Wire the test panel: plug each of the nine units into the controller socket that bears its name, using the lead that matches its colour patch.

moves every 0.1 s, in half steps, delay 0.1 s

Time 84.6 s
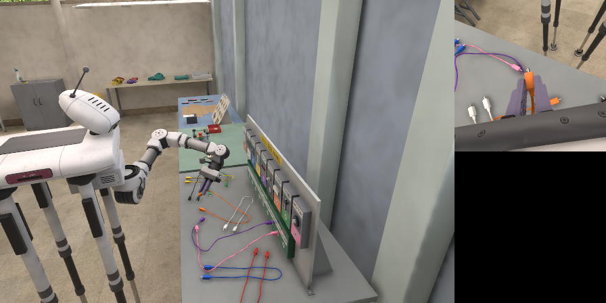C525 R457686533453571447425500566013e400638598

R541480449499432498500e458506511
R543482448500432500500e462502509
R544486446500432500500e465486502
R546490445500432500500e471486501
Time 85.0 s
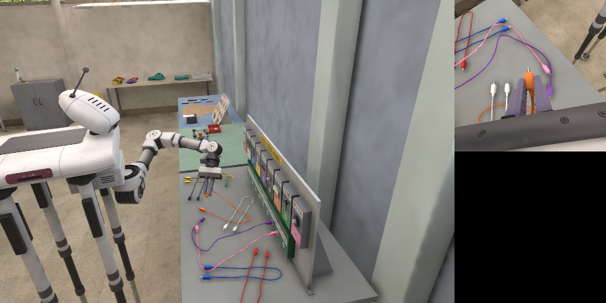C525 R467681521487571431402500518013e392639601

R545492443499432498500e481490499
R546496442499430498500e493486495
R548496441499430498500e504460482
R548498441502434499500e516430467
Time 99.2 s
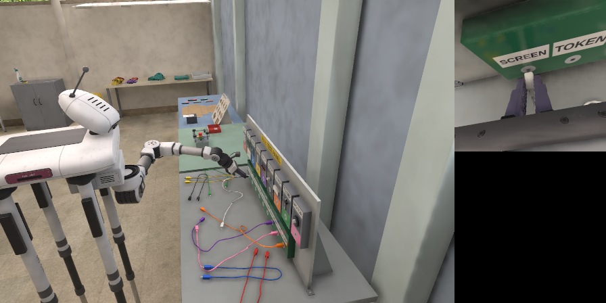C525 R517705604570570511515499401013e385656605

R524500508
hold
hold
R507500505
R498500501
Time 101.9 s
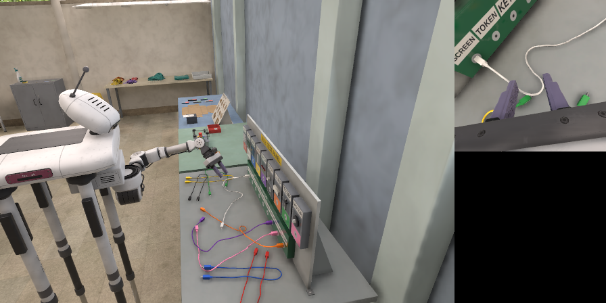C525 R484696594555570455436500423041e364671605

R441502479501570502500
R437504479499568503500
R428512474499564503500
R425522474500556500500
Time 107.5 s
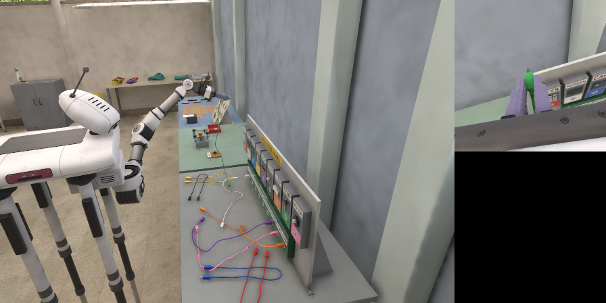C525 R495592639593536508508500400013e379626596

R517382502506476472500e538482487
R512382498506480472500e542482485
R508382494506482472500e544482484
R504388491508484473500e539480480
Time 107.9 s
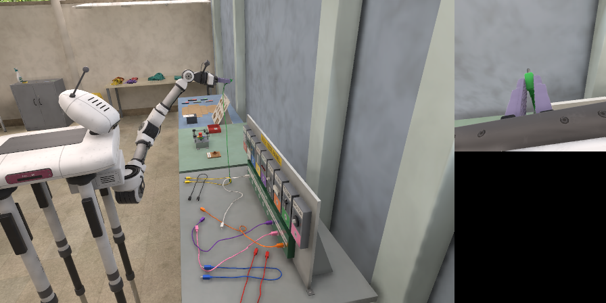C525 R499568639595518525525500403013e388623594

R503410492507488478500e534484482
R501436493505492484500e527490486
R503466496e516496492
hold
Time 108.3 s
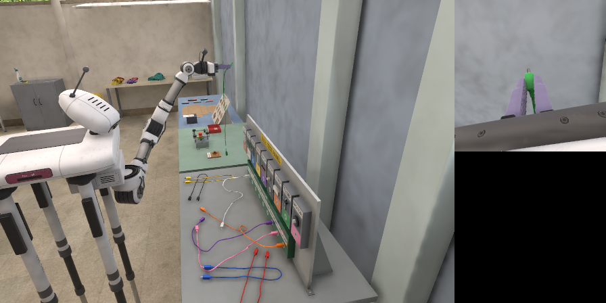C525 R500550637594503533533500405013e396619590

R500498500502500499500
hold
hold
hold
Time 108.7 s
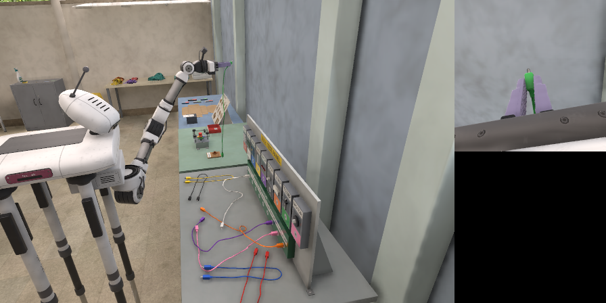C525 R500547637594500534534500406013e396619590

hold
hold
hold
hold
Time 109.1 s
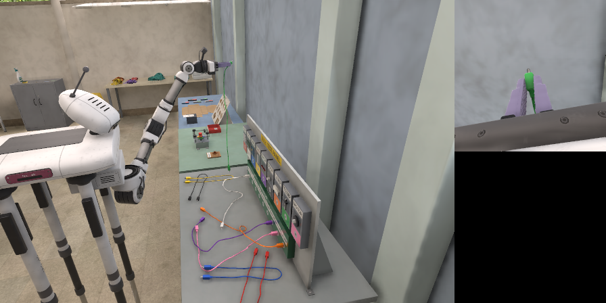C525 R500547637594500534534500406013e396619590

hold
hold
hold
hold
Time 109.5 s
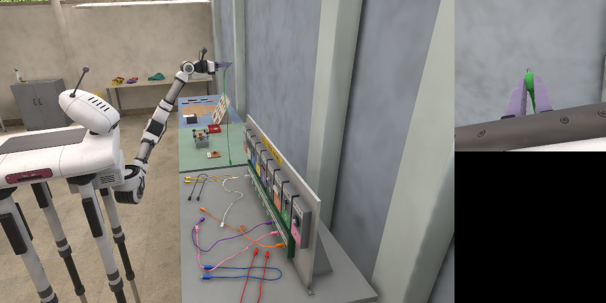C525 R500547637594500534534500406013e396619590

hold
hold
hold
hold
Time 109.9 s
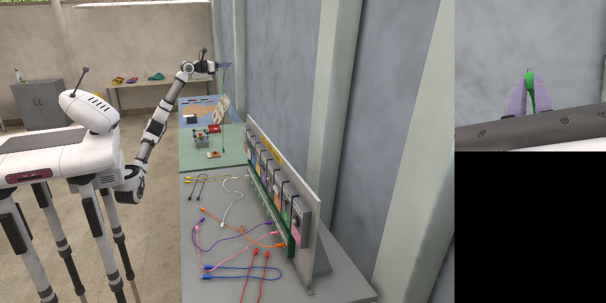C525 R500547637594500534534500406013e396619590

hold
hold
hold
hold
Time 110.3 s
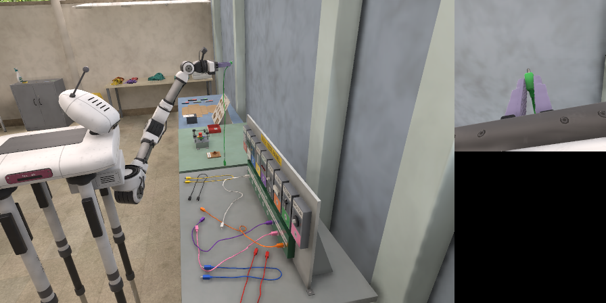C525 R500547637594500534534500406013e396619590

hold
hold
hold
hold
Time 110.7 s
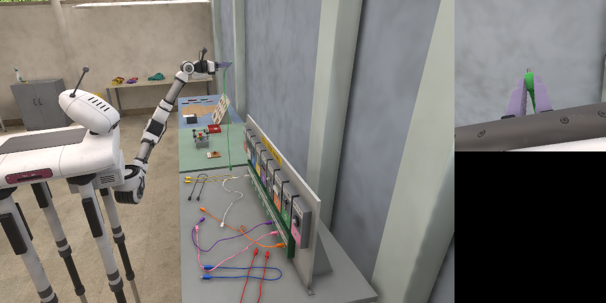C525 R500547637594500534534500406013e396619590

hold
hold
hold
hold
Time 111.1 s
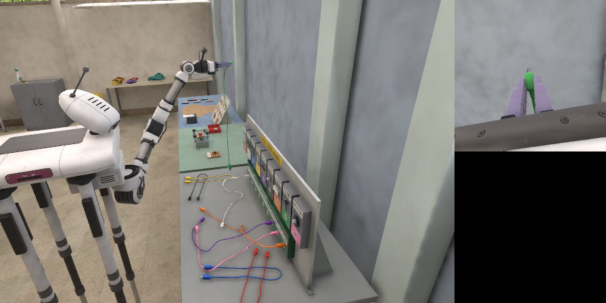C525 R500547637594500534534500406013e396619590

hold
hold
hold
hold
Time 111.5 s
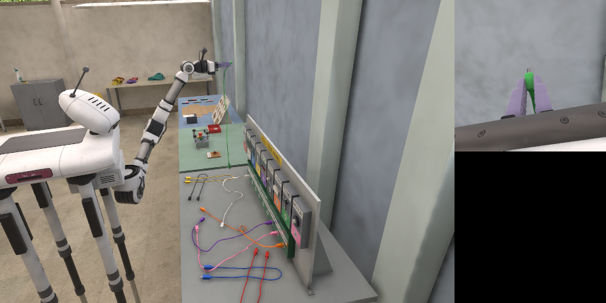C525 R500547637594500534534500406013e396619590

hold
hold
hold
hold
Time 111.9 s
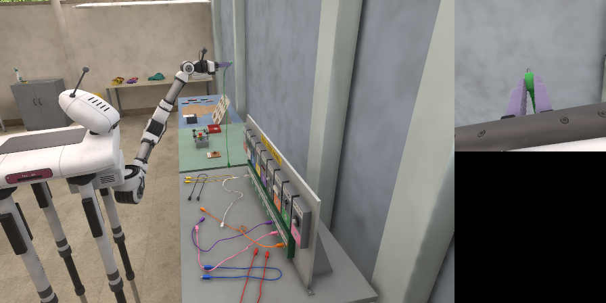C525 R500547637594500534534500406013e396619590

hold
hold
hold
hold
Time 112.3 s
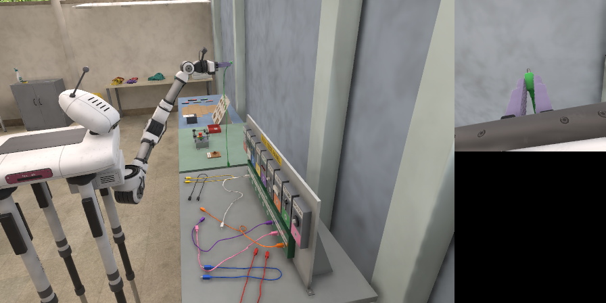C525 R500547637594500534534500406013e396619590

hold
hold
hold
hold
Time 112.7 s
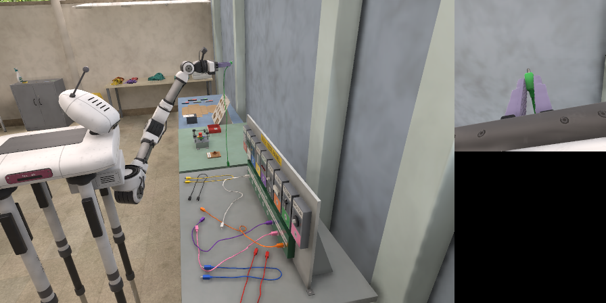C525 R500547637594500534534500406013e396619590

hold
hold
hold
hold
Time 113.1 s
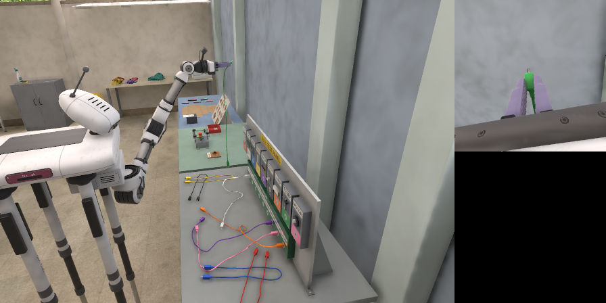C525 R500547637594500534534500406013e396619590

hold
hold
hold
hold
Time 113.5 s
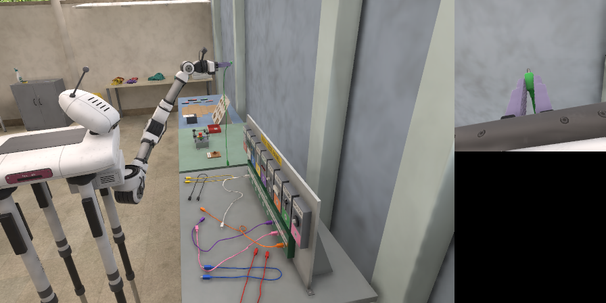C525 R500547637594500534534500406013e396619590

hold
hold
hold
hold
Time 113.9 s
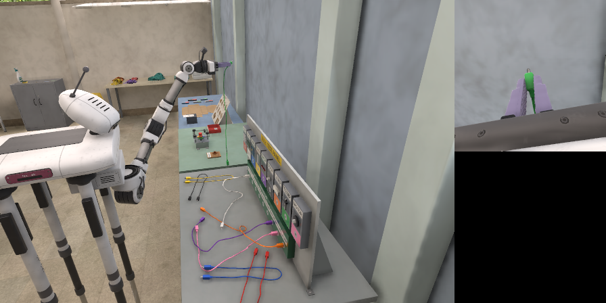C525 R500547637594500534534500406013e396619590

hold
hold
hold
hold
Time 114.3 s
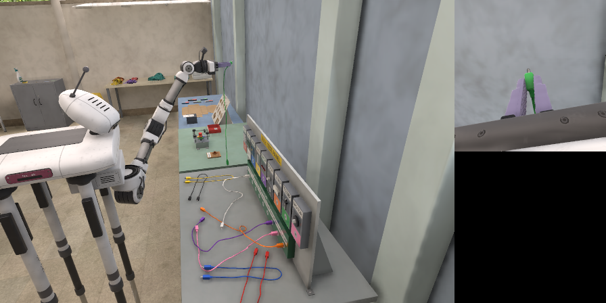C525 R500547637594500534534500406013e396619590

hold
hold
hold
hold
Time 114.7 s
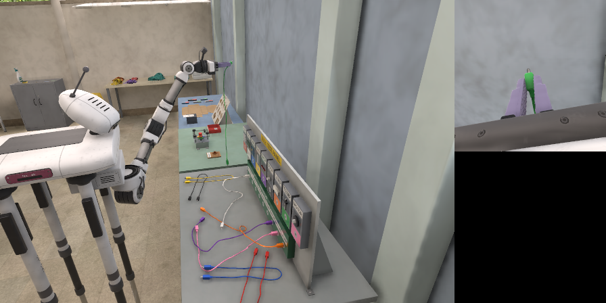C525 R500547637594500534534500406013e396619590

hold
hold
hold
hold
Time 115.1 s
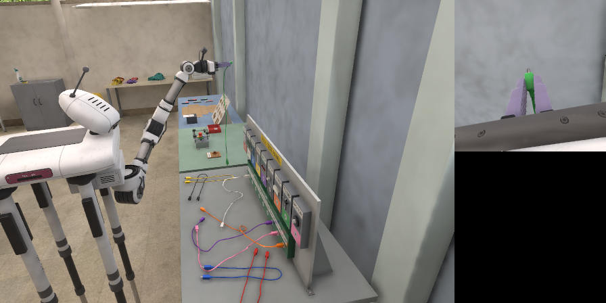C525 R500547637594500534534500406013e396619590

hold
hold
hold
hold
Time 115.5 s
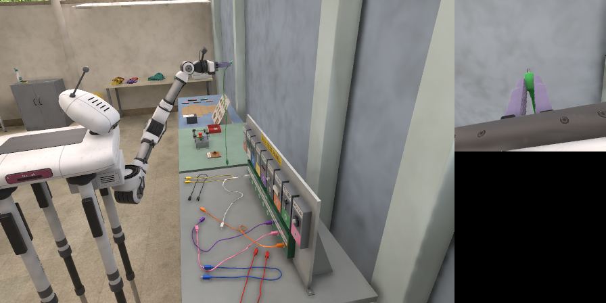C525 R500547637594500534534500406013e396619590

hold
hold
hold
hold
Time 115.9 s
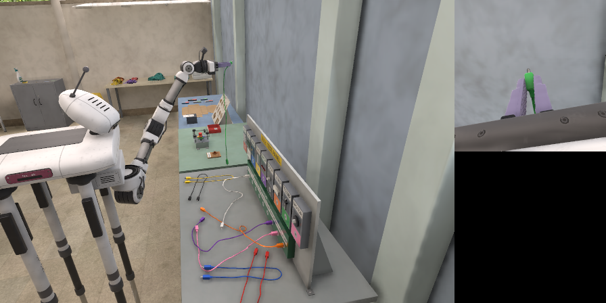C525 R500547637594500534534500406013e396619590

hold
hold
R496500475500502500500
R491500448
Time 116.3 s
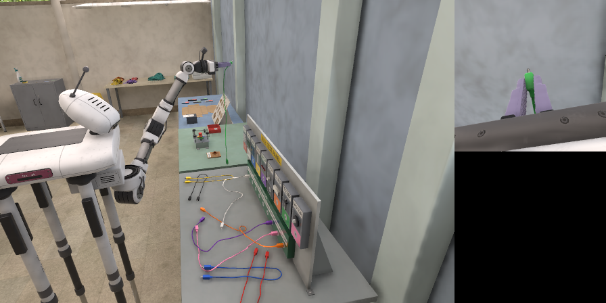C525 R500547637594500534534500406013e396619590

R483500416500504500500e469518518
R477500395e471518518
R476500384498506501500e470510511
R476500381e481508507
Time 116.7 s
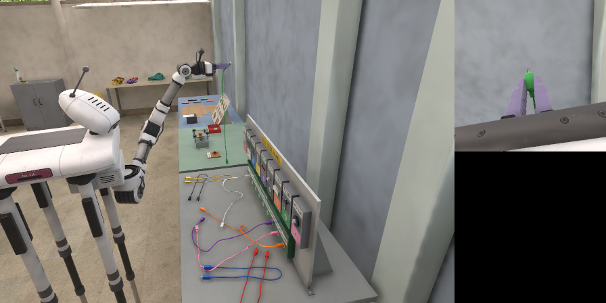C525 R497548622595499532532500405013e390622593

R474498381500506500500e488504504
R476498380500506500500e486496498
R476500381500506500500e498494496
R476498380500506500500e513494495
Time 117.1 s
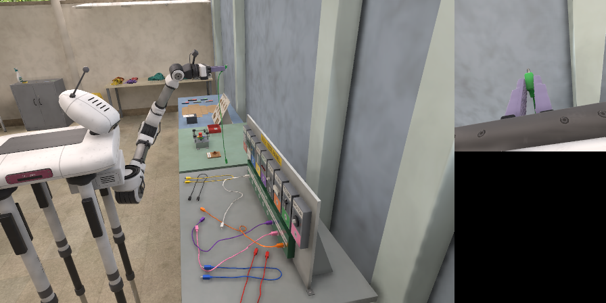C525 R492548598596500528528500404013e386623594

R476500380e511488492
R476500381501504502500e520484487
R476498380501506502500e530482484
R478500381498506501500e543484482
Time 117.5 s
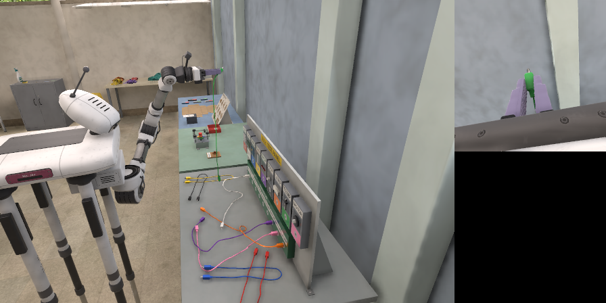C525 R487548573597500526526500403013e389621592

R477504383500506500500e550484479
R477508383500504500500e561488475
R477518388500504500500e556486473
R479528391500504500500e558492472
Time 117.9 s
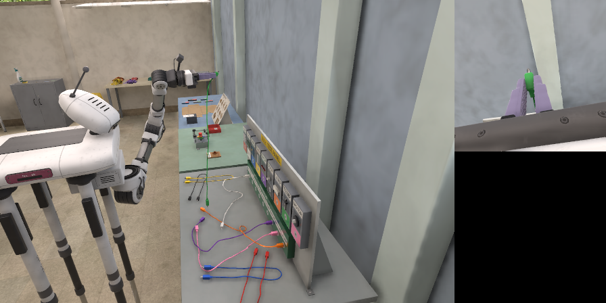C525 R482548549598500522522500402013e399618588

R479542400500504500500e545496479
R480554406500504500500e531494482
R484566413499504503500
R488572421498504505500
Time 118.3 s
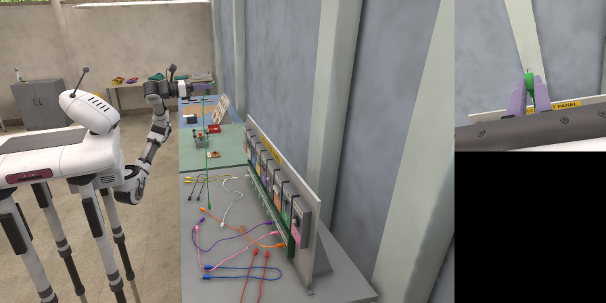C525 R478556528598499519519500402013e408616584

R494578424498504510500
R500580426498502514500
R504582426497502520500
R509582427495502525500e551486455
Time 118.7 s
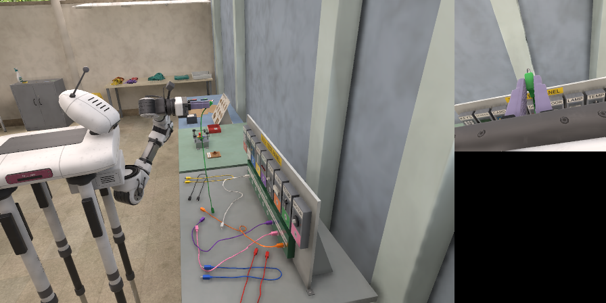C525 R477570514598504517517500401013e411614580

R517584428496500531500e575496445
R521584428495500534500e583502439
R524584429494500537500e572502440
R528584433494500537500e563506443
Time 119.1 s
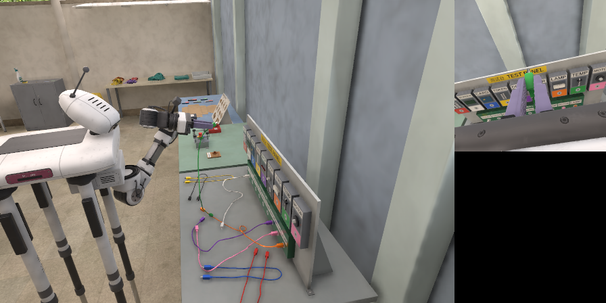C525 R480589498595525517517500401013e424612570

R536586439493500535500e552508448
R542586442494502532500e548512454
R549582447494502532500
R555582453495502530500
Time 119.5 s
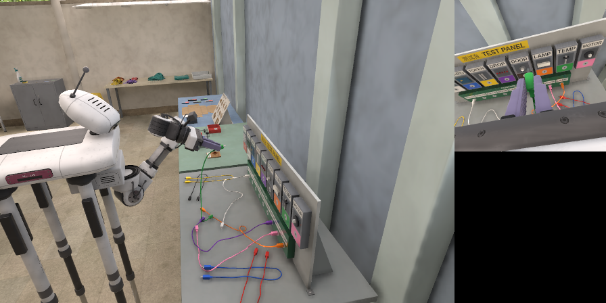C525 R487607485586548515517500401013e435613559

R555586467496500527500
R552590479496500522500
R546596498496500518500e534552505
R539602514497500515500
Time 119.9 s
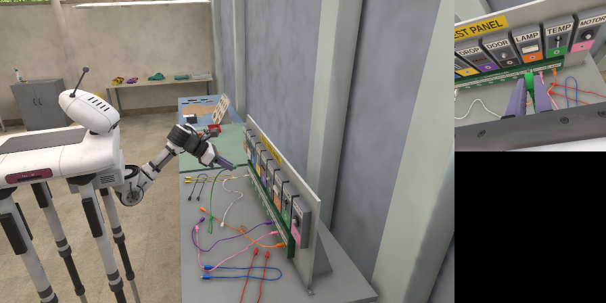C525 R498624478575565513517500401013e444619554

R529604530498500510500
R521602541
R514602549499502503500e487548561
R510602554e480546562
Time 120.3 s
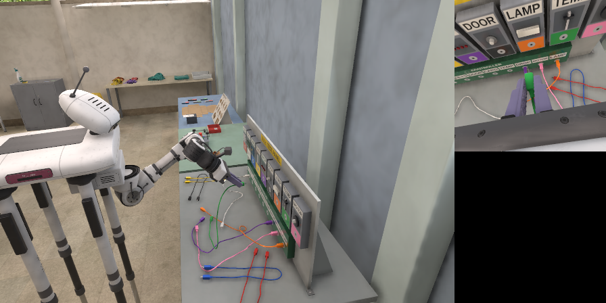C525 R505645483570570512517500401013e447630561

R509600556
R509600556
R509600556
R509600556
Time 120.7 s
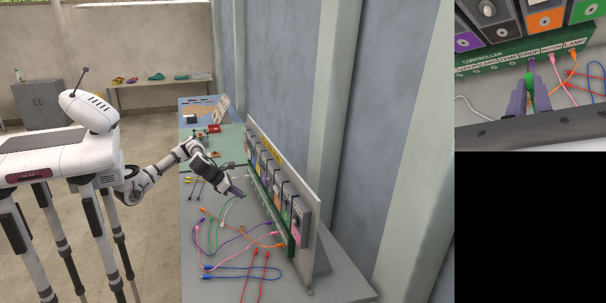C525 R507666494570571511516500401013e443641573

R511600555
R514600553
R523592549
R534584543
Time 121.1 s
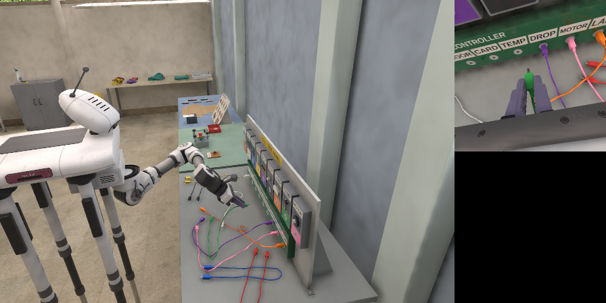C525 R509686505570571511516500401013e437653583

R548570536
R557556527
R557538518
R547524512
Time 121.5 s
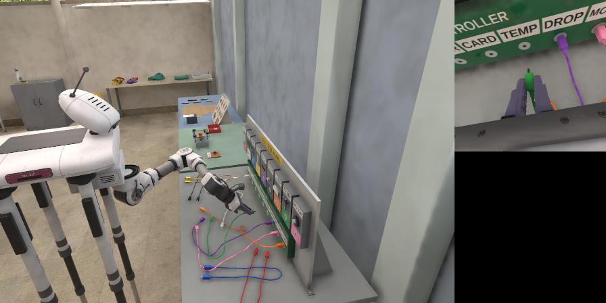C525 R518701513569571511516500401013e435662586

R528512506502500499500
hold
hold
hold
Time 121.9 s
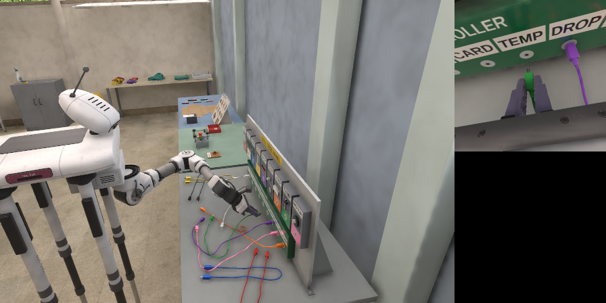C525 R524705514570571512516500401013e437664585

hold
R513498502
R527498504
R530500505499502498500
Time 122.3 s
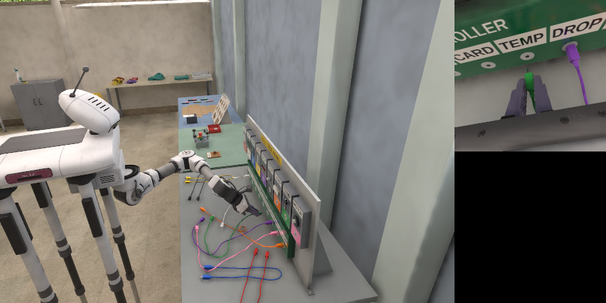C525 R526705515570571512516500401013e437664585

R527500504
R525500505
R527500504
R527500504
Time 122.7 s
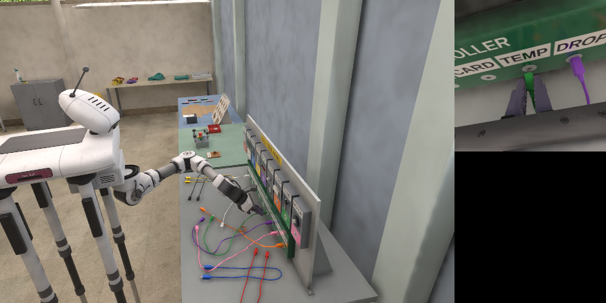C525 R531705515570570511515500401013e438664584

R530500509
R529502508
R523502509
hold
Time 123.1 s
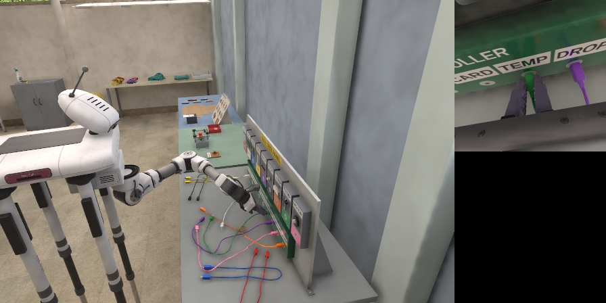C525 R533704515569572510515500401013e439664582

hold
hold
hold
hold
R509500504
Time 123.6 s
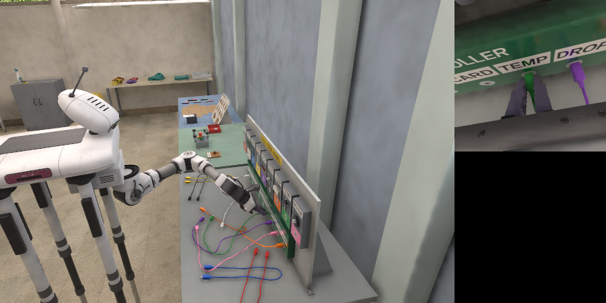C525 R533704515569572510515500401013e439664582

R499500503
R496500502
hold
hold
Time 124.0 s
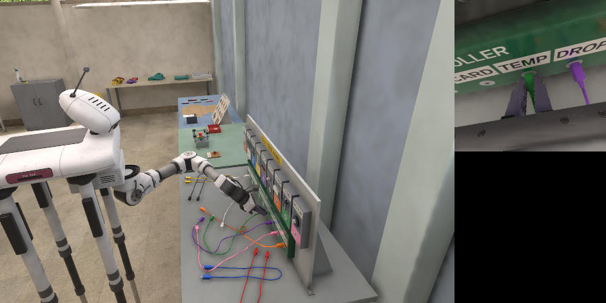C525 R533705515571570511515500401013e439665583

R498500501501498502517
hold
hold
R496500502500500500500
hold
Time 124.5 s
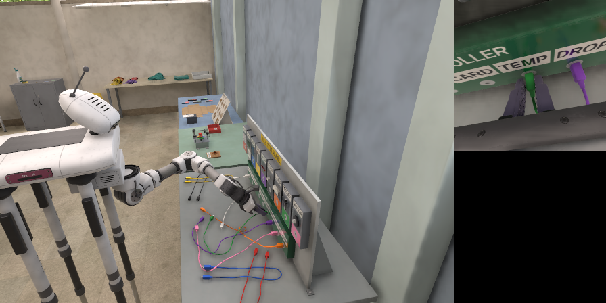C525 R533705515570571511516500401024e439665583

R500500500
R497498499
R483482498500504500500
R463466494500510500508
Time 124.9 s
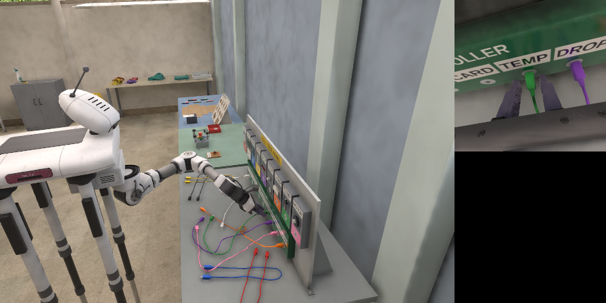C525 R532704515570570511516500401030e439664583

R436456495500524500500
R418460498500540500511
R422476502500554500500e405494565
R437492501500564500500e404508559
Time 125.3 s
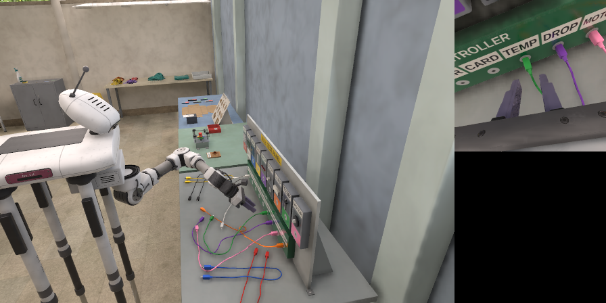C525 R519696514571570497495500400033e430662590

R451502501501568502500e416520546
R455502501499570503500
R456500503498570501500
R459500503498570501500
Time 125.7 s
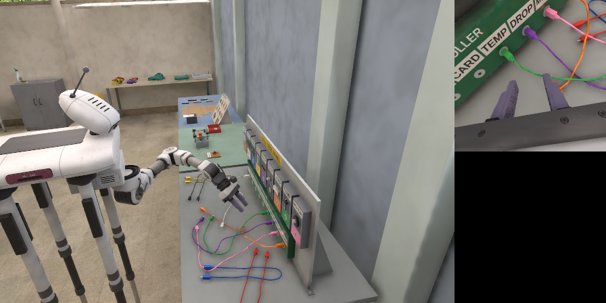C525 R508696514561571465450500413041e412664600

R459502503500570500500
R458502502500570500500
R456502503500570500500
R456500503500570500500
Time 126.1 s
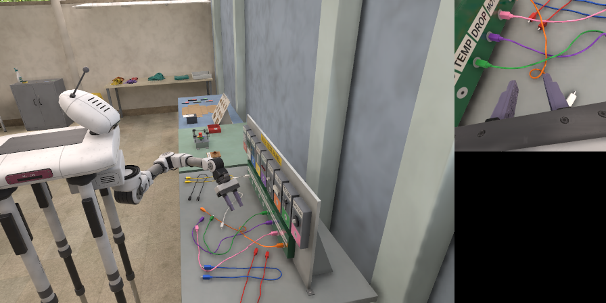C525 R500696515538571440416500446041e406673602

R454502502500570500500
R451504501500570500500
R443512503501566502500
R441520504501560502500
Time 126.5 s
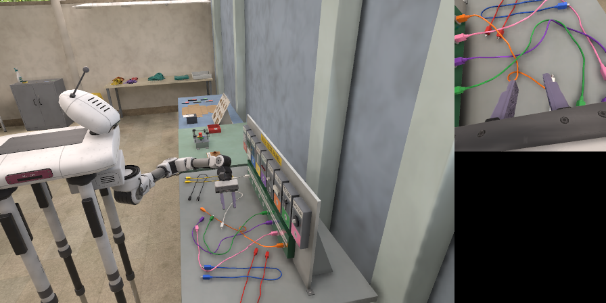C525 R490696516506570429400500492041e410680600

R457534500500542500500
R478544496500522500500
R493532495
hold
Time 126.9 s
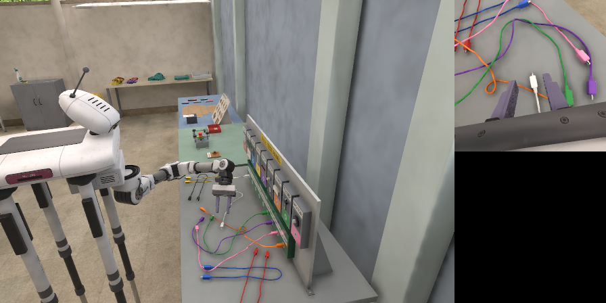C525 R482703515487570430402500518041e413685598

R500502500502500499500
R500500500
R501504497500500500484
R500520491500496500500
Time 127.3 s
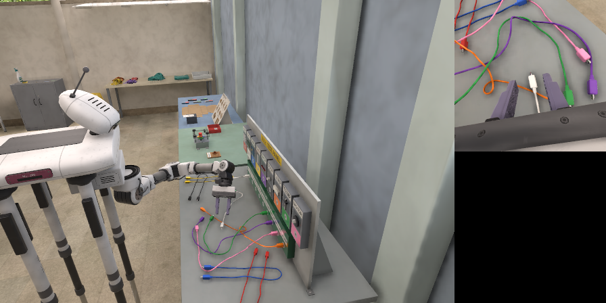C525 R482704515487571431402500518041e413686598

R499538485500494500500
R500550482500494500500
R501550484500494500500
R499546489
